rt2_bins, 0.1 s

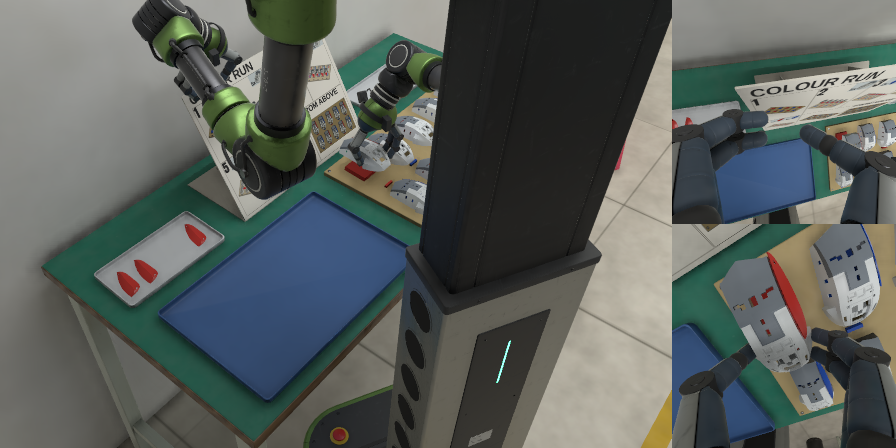R 458 -78 73, 4 0 -100, 13 -99 1, 55, tips 0 -36 145, 12 36 147, -12 35 147. L 551 251 277, 26 -6 -96, 25 -96 13, 31, tips 0 24 130, 12 -24 131, -12 -24 131. Base. Camera -625 463 1050, 66 -27 -70, -38 -92 0

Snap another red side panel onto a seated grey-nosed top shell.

0 128 128 128 128 128 128 174 128 128 128 128 128 128 128 128 128 119 137 109 130 132 128 193 128 128 128 128 128 128 128 128 128 128 128 128
